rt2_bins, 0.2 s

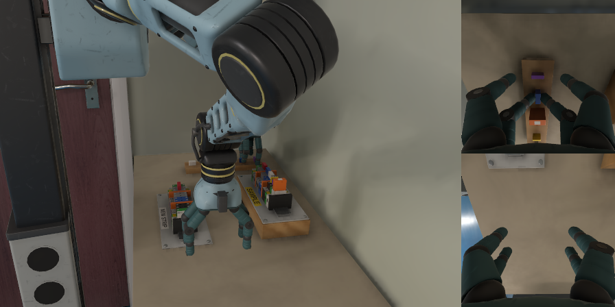R 206 -231 97, 0 0 -100, 99 -15 0, 92, tips 19 -54 131, 19 54 131, -19 54 131, -19 -53 131. L 481 252 36, 0 0 -100, -15 -99 0, 67, tips 18 41 131, 19 -41 131, -19 -10 132, -19 10 132. Base. Camera -5 -832 542, 34 86 -39, 94 -35 3

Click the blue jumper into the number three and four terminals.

0 128 128 128 128 128 128 45 128 128 128 128 128 128 128 128 128 128 128 128 127 128 143 128 128 128 102 128 128 128 128 128 128 128 128 128 128 127 127 128 128 128
